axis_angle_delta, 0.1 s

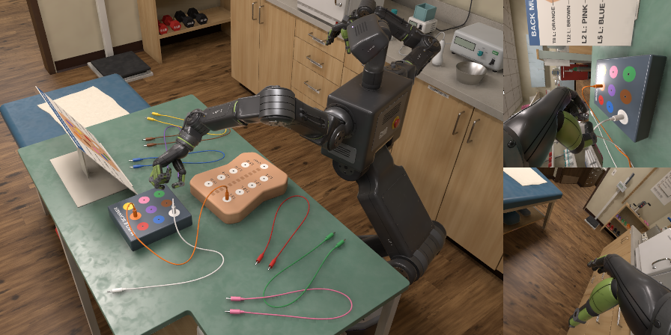R 400 -430 1079, -1 1 -100, 99 -16 -1, 96, tips 15 -12 123, 21 106 124, 4 106 125, -13 107 122, -28 104 102. L 289 660 1032, -50 45 -74, -68 -74 0, 9, tips 18 -30 106, 18 -64 107, 6 -43 74, -10 -40 66, -22 -39 59. Base. Camera -593 1338 1989, 50 -60 -62, -76 -65 1

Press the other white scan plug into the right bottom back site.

right position: -0.1 0.0 0.0; thumb: 0.0 0.0 0.0
left position: -1.2 3.2 1.7; rotation: -0.35 -0.47 0.81 13.0; gripper: 1.0; thumb: 0.0 0.0 0.1; index: 0.0 0.0 0.1; middle: -0.1 0.0 0.0; ring: 0.0 0.0 0.1; little: 0.0 0.0 0.0
base: 0.0 0.0 0.0
